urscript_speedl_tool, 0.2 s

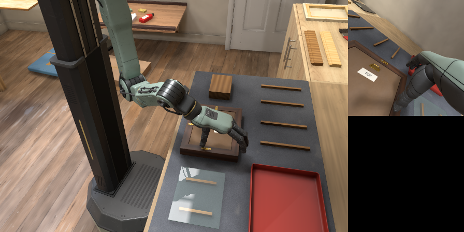R 137 753 695, 20 98 -5, 95 -20 -22, 115, tips 16 -14 147, 27 125 149, 5 126 150, -16 126 145. Base. Camera 831, -3 67 74, 100 4 0

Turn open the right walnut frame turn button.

speedl(in_tool([0.139, -0.072, -0.038, 0.00, 0.00, 0.00]), a=5)
rq_move(0)
set_thumb([0.002, 0.008, 0.000])
set_index([0.000, 0.000, 0.000])
set_middle([0.000, 0.000, 0.000])
set_ring([0.000, 0.000, 0.000])
set_base([0.000, 0.000, 0.00])
